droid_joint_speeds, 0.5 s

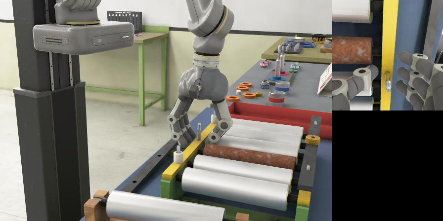R joints 4 45 -13 103 3 43 133, 570 -139 907, -6 -1 -100, -98 -18 6, 34, tips 0 -29 176, 30 28 178, 0 28 178, -30 27 178. Torso joints 858. Base. Camera 995 -951 1248, -52 81 -29, 84 54 1

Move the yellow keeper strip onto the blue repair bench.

[0.00, 0.00, 0.00, 0.00, 0.00, 0.00, 0.00, 0.99, 0.000, 0.049, -0.016, 0.000, -0.034, -0.007, 0.000, -0.034, -0.007, 0.000, -0.034, -0.007, 0.000, 0.000, 0.000, 0.000]
